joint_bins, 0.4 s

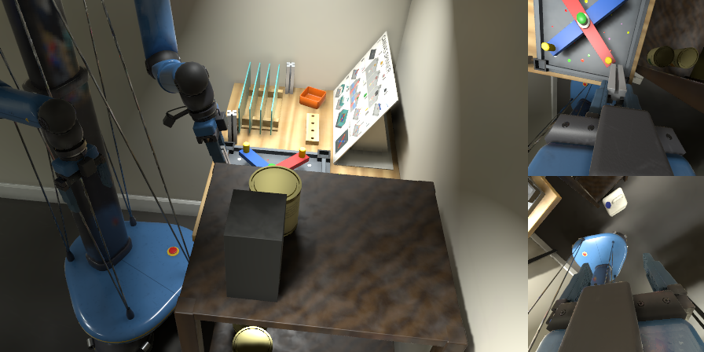R joints 0 -39 141 0 -95 0, 233 -216 189, 14 0 -99, 0 -100 0, 94. L joints -33 4 115 -13 -112 56, 429 46 232, 21 12 -97, 49 -87 0, 29. Torso joints 818. Base. Camera 1025 -688 1043, -39 62 -69, 84 55 2

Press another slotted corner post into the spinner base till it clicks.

128 128 128 128 128 128 255 128 142 74 167 145 140 52 128 128 128 128
